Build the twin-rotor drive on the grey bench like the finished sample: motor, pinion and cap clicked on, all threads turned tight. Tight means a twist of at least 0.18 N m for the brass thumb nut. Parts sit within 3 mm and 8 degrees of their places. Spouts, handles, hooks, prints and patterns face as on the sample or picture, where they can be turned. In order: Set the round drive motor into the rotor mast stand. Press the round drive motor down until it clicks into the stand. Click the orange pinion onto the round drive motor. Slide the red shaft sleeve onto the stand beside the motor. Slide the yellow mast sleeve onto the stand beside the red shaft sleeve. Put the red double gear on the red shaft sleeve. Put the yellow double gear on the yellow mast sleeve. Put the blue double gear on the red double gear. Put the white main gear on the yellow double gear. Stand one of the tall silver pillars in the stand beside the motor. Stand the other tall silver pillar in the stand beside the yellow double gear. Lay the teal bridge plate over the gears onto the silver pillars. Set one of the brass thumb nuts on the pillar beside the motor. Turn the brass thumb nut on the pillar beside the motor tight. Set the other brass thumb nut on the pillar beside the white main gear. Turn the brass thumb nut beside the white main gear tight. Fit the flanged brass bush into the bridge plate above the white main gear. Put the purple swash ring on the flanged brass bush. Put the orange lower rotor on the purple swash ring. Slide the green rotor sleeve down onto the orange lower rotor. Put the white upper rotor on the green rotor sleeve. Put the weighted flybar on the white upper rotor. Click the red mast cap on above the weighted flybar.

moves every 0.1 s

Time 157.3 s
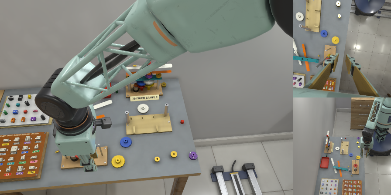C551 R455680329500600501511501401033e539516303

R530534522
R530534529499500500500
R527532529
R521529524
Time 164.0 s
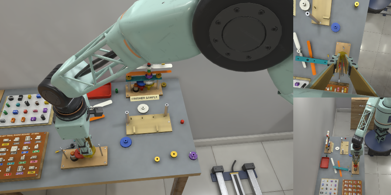C551 R443695349500600500511500401017e529537317

hold
R500501500
hold
hold
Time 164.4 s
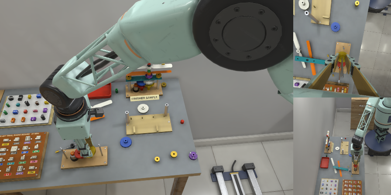C551 R443696349500600500511500401030e529537317

hold
hold
hold
R500495500
R500487500
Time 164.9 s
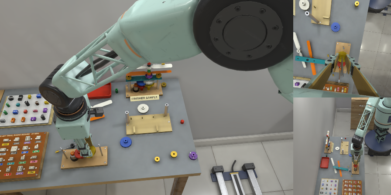C551 R443694349500600500511500401030e529536317

R501475500
R503466500
R507464501
R511469501
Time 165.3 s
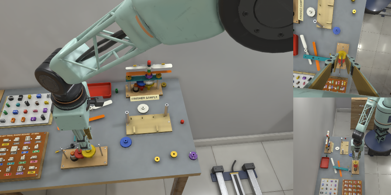C551 R445680349499600500511500401030e534528315

R516482502
R522494504
R528508510
R533517515
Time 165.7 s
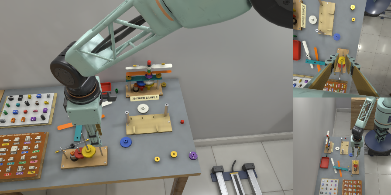C551 R456680353499600500511500401030e540520316

R535524520
R535528522
R533530522
R529530521
